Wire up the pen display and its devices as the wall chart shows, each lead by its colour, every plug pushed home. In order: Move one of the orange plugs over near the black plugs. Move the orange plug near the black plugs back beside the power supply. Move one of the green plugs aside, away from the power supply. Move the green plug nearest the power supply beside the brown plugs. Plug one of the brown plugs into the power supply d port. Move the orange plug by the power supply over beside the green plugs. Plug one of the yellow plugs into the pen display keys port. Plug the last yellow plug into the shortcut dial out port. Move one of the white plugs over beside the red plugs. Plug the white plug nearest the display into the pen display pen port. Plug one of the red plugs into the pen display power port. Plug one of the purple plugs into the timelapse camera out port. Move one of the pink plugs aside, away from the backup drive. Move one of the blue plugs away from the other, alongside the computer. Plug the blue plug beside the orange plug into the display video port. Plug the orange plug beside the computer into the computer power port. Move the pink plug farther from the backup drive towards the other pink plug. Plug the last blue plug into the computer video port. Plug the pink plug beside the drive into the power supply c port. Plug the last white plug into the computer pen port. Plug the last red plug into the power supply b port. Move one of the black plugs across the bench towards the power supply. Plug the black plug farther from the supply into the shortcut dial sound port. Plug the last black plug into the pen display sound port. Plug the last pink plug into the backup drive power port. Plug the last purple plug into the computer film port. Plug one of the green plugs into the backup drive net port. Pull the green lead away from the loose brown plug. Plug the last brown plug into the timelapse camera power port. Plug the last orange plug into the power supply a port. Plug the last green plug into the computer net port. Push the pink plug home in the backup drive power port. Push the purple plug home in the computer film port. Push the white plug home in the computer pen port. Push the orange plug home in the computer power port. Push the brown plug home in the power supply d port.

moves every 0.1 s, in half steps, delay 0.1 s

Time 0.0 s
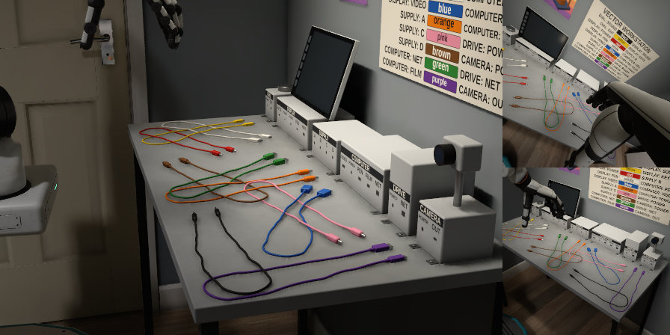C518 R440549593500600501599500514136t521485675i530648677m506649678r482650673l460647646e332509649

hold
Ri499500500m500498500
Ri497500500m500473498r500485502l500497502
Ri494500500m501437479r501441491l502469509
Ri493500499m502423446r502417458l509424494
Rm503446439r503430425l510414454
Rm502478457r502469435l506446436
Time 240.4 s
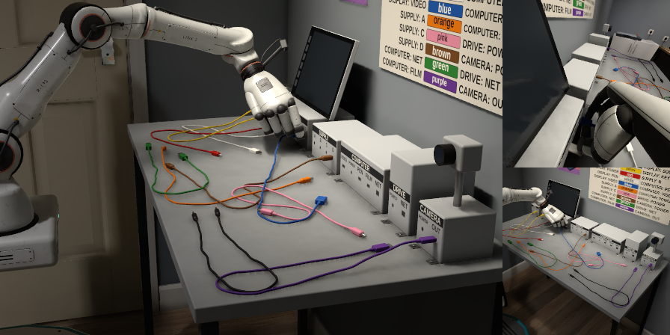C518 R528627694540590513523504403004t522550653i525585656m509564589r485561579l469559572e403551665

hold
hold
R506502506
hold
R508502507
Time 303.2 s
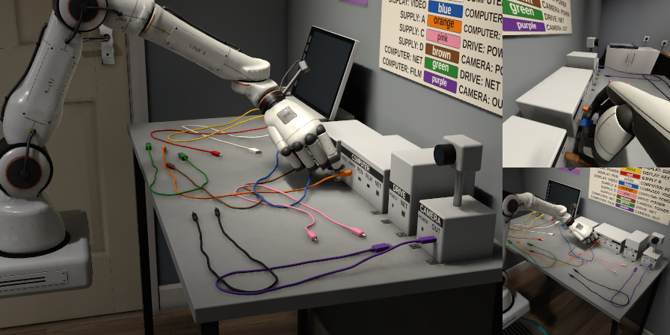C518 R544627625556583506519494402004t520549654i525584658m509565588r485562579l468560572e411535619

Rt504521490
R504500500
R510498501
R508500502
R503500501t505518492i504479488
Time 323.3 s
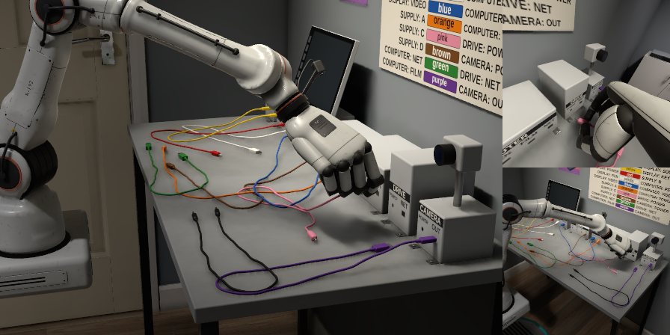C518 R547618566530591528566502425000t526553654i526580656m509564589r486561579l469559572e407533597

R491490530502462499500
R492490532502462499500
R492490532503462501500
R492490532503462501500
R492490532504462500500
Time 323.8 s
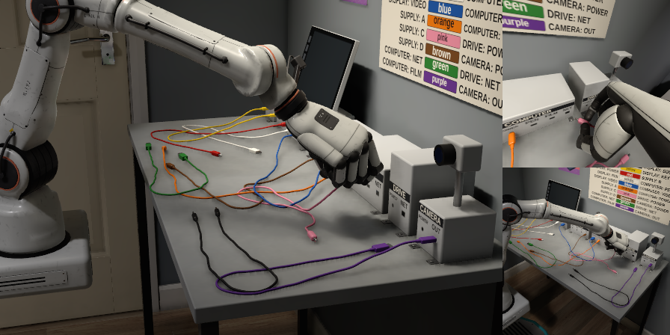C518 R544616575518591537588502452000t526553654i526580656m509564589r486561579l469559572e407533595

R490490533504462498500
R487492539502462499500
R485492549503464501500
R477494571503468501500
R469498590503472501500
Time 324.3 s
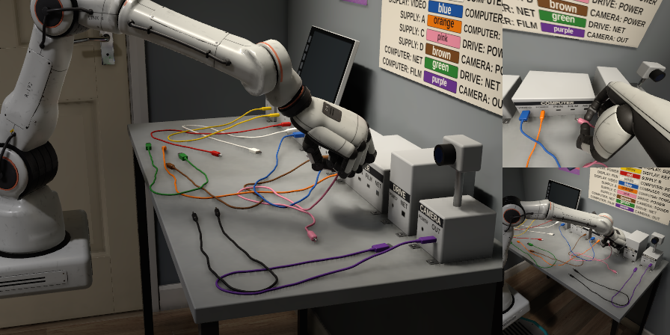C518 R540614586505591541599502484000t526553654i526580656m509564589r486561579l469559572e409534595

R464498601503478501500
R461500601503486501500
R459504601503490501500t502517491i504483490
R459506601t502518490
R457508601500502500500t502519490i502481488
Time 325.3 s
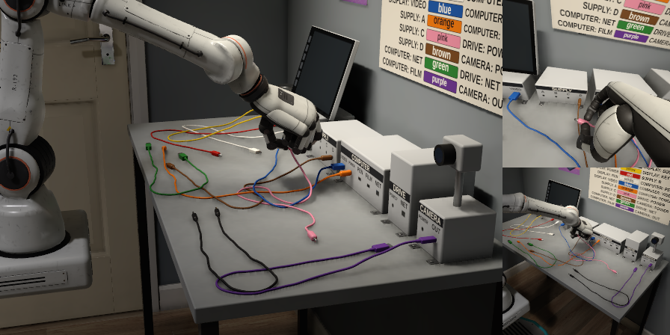C518 R518618637503591541599502490000t526553654i528580656m509564589r486561579l469559572e385527607

hold
Rt503518491i504483490
R498500501501502502500t502513494i502487493m500501498r500501498l500501498
R494502514501510502500t501509496i500491495m500501497
R489504531498518501500t502507497m500500499l500500499
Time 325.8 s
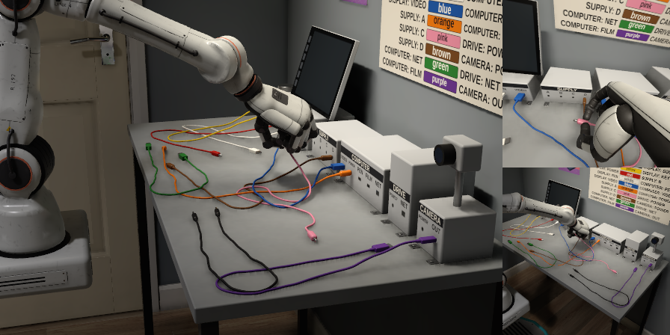C518 R518619638503591542599502487000t525553654i527580656m509565588r486561578l468560571e385527607

R485504540498522501500t502510495i502490494r499500501l501500501
R487502539499524498500t502512494i502488493m500499502l501499501
R488502536499522498500t502514493i503486492
R488502536500520500500t502516492i503485491
R488504533500522500500t503518491i504483490
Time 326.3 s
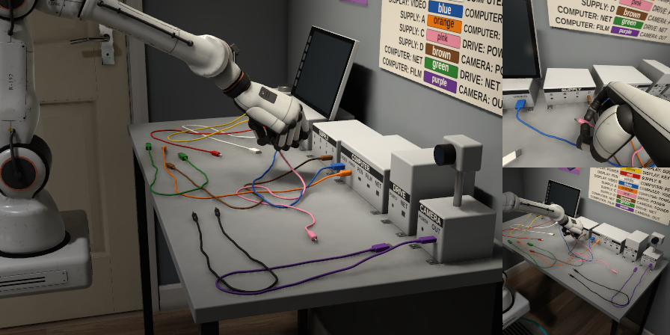C518 R515620648512591540595502468000t526552654i526580656m509564588r485561579l468559572e380527607

R489502531499524498500t503519490i504482489
R491502530499524498500t503520490i502480488l501500501
R493502524498528496500
R493504517497532495500
R497504506494534494500
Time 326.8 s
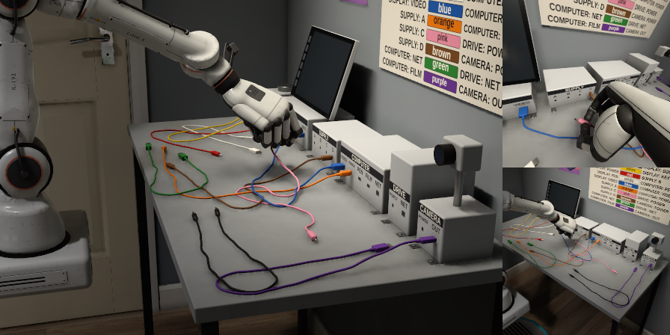C518 R513621656523591535584500446000t526553654i526580656m509564589r485561579l468560572e381527609

R500504496492534493500
R502504487492534493500
R503504485492536493500
R503504485492534493500
R503504485490534494500
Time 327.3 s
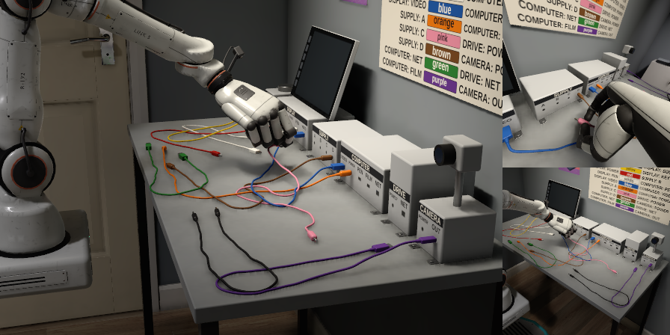C518 R514622653538591519562491422000t526553655i526580656m509564589r485561579l469560572e387528613

R504506482488534495500
R504508482488536495500
R503506485489534497500
R503506485489534497500
R501506488492524498500
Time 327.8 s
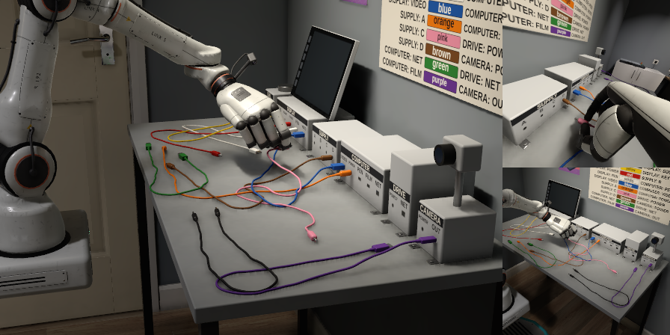C518 R515623648545589497534480408000t526553655i526580656m509564589r485561579l469560572e398531623

hold
Ri504481488
R500500496501502502500t502516492i503484491m500500499l500500499
Rt501511495i502488494m500501498r500501498l500501498
Rt501510496i502490495m500500499r500501499l500500499
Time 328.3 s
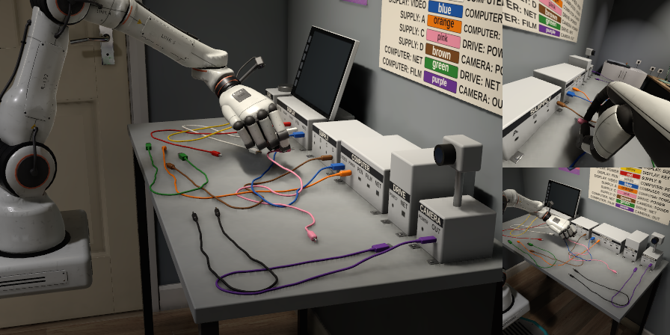C518 R516624647545589492527477406000t526553655i526580656m509564588r485561579l468560572e400532625

Rt501509496l501500500
R504500500m500500501r500500501
R535506506l501500501
R567512511503500501500
R570512512505500502500t501510495m500500501
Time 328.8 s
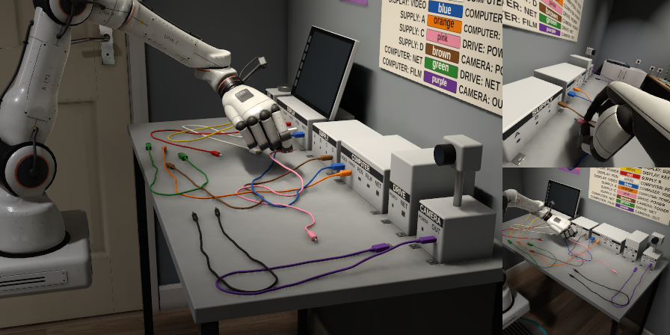C518 R521625648545589492527478406000t526552655i526580656m509565588r486562579l468560572e406535628

R553508510t502512494i503488493
R533502507503498501500t502514493i503486492
R522502504t502516492i503484490
R512498501t502518491i503482489
R502498499501500497500
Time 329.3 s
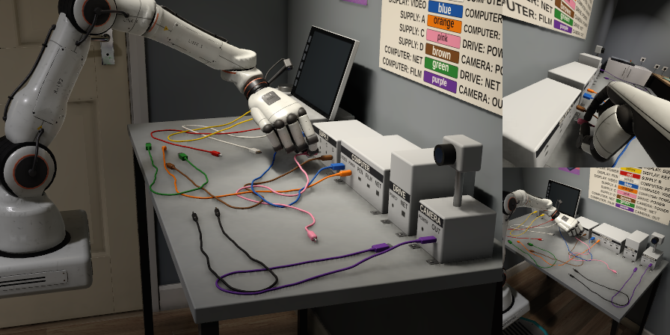C518 R533627651543590494527481406000t526553654i526580656m509565589r485562579l468560572e413538631

R499496498t502514494i503486493m500500499r500500499l501500499
Rt501509496i502490495
Rl501500500
R504498500
R510496501m500500501
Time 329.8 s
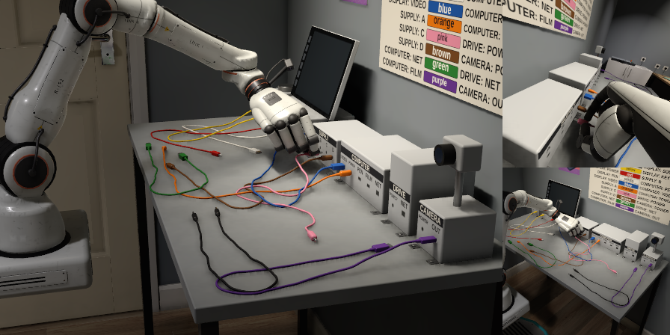C518 R533627651544589494527481406000t526552655i526580656m509565588r486562578l469560571e413538631

R513496502
R513498502
R507498501
Rt501510495i502489494r500500501
Rt502512494i503487493
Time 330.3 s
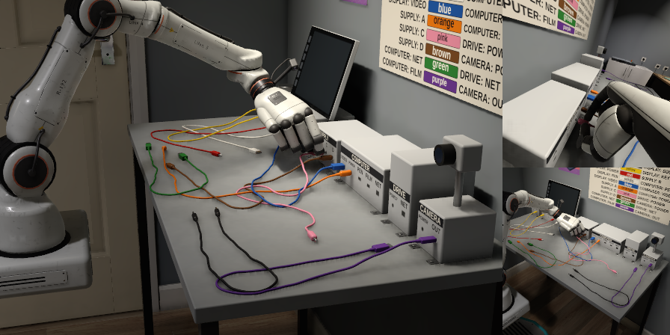C518 R536626651544590494527481406000t525552655i526580656m509565589r486562578l469560571e415540632

Rt502514493i503485491
R503498501t502517491i503483489
R506498503t503519490i504481488
R511500503t503520490i504480488
hold
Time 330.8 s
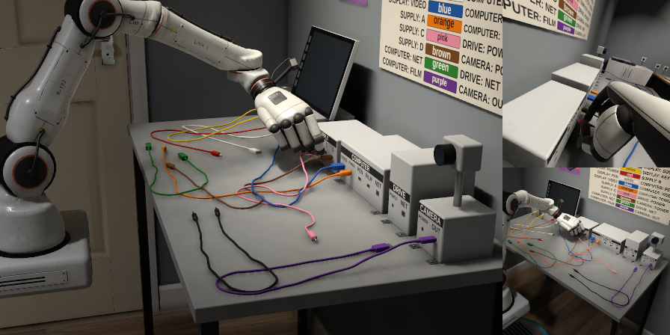C518 R536627652544590494527481406000t525553654i526580656m509565589r486562579l469560572e415540632

hold
hold
hold
R509498504
R513500507
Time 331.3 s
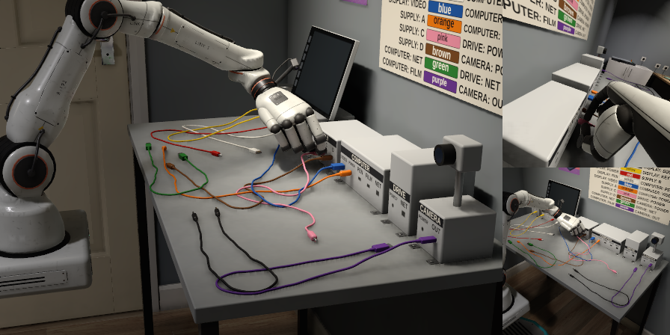C518 R537627651544589494527481406000t525553654i527580656m509565589r486562579l469560572e415540632

R513500507
hold
hold
R508500502
R509500504
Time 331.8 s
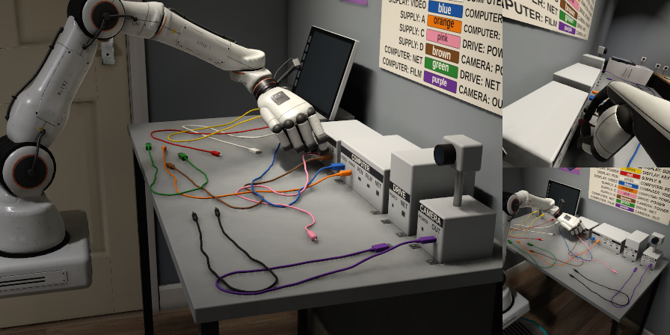C518 R538627652544589494526481406000t524553654i527580656m509565589r486562579l469560572e416541633

hold
Rt503520489
R509498504
hold
Rt503515493i502485492
R504500500t501505498i500494498
R500500496t500499500i500501500
R498500496t500499500
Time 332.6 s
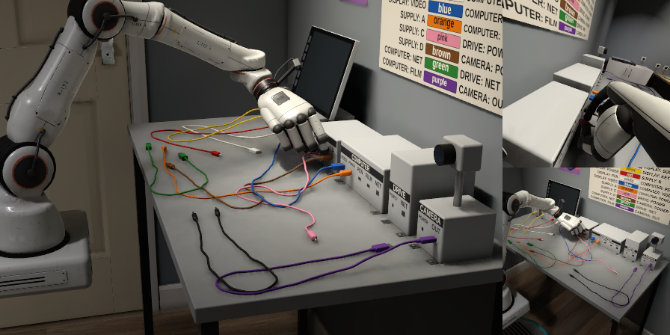C518 R538627652545589494527481406000t524552654i527580657m509565589r486562579l469560572e416541632

Rt500498500i500502500
Rt501498500i500502500
Rt501496500i500504500
hold
Rt500498500i499503500m500499504r500499502l500499502
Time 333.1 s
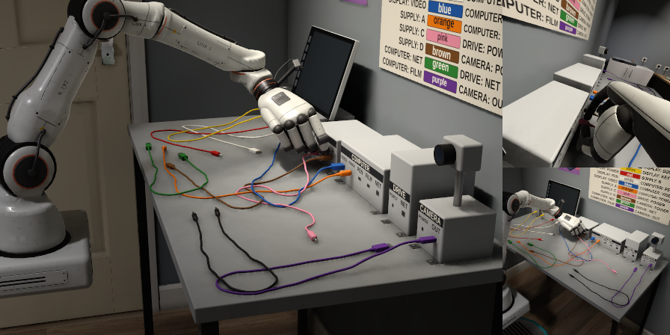C518 R538627652544589494527481406005t524548654i527585657m509565589r486562579l469560572e416541632

Rm500499508r500497508l501497507
Ri499501500m500499508r500498505l501498505
Ri499500500m499499508r500499503l501498507
Rm499499506r500500503l501499505
Rl501499503
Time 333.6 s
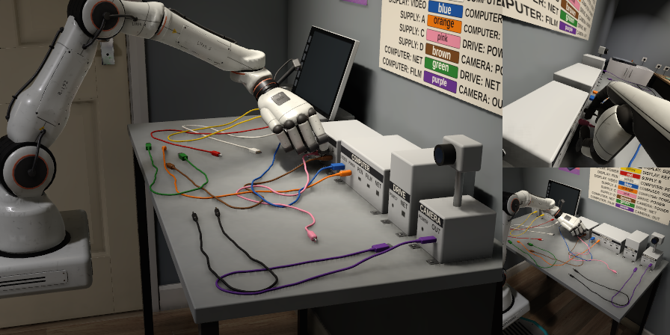C518 R538627652544589494527481406007t524547654i526587656m509563599r486559586l469556579e416541632

Rr500500503l501500502
R491488496503498501500t500497500i499503500m500500502r500500503
R464456488511496503500m500500503l500500502
R433430481521496505500r500500503
R411436478525504505500m500500502r500499502l500499502
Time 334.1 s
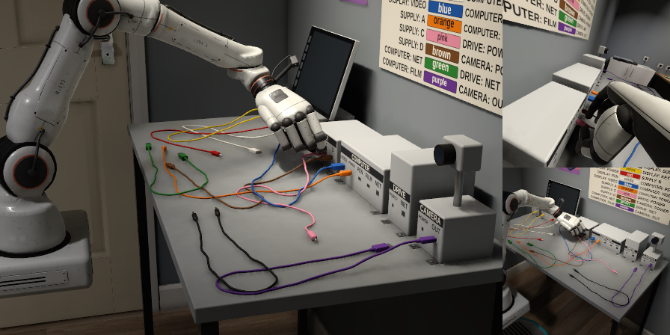C518 R533621650543590500529486405010t524544654i525589657m509562604r486559591l469556583e406534626

R408460481525520505500
R428478489515542503500r500499501l501500501
R452490499505556504500r500499501
R461498503500564504500r500499501
R462496502499566503500
